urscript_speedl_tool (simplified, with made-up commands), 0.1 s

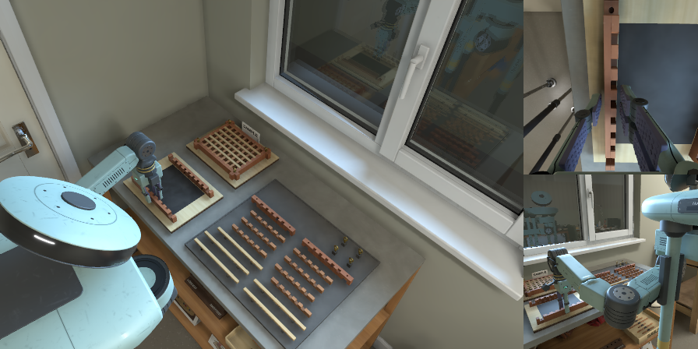R -340 1204 960, 0 100 0, 72 0 69, 26. Base. Camera 1250, 3 75 66, 100 -4 0

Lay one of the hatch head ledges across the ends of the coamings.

speedl(in_tool([0.000, -0.001, -0.038, 0.00, 0.00, 0.00]), a=5)
rq_move(199)
set_base([0.000, 0.000, 0.00])
